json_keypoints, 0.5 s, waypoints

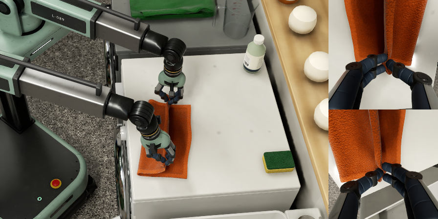R 720 125 920, 27 18 -95, 78 53 32, 0, tips 0 -8 146, 12 5 148, -12 5 147. L 582 327 919, 1 0 -100, -83 -56 0, 0, tips 0 13 144, 12 0 145, -12 -2 145. Camera 1236 -638 2414, -34 49 -80, 78 62 5
{"right": {"points": [688.0, 103.7, 1033.4, 712.4, 120.1, 916.6, 728.0, 130.8, 923.1], "thumb": [0.0, -8.4, 145.9], "index": [11.5, 5.4, 147.6], "middle": [-11.5, 5.5, 147.3]}, "left": {"points": [581.2, 326.5, 1039.1, 573.6, 321.0, 919.0, 590.1, 332.2, 919.1], "thumb": [0.0, 13.3, 143.8], "index": [11.5, -0.4, 145.2], "middle": [-11.5, -1.7, 145.4]}}

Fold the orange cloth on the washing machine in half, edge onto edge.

{"right": {"points": [719.2, 121.1, 997.1, 747.2, 140.2, 881.6, 762.5, 150.8, 888.8], "thumb": [0.0, 16.8, 131.3], "index": [11.5, -16.3, 135.7], "middle": [-11.5, -15.5, 136.5]}, "left": {"points": [614.1, 344.9, 1004.6, 605.8, 339.3, 884.7, 622.3, 350.6, 884.6], "thumb": [0.0, -6.7, 133.8], "index": [11.5, 15.2, 136.4], "middle": [-11.5, 14.6, 136.3]}}
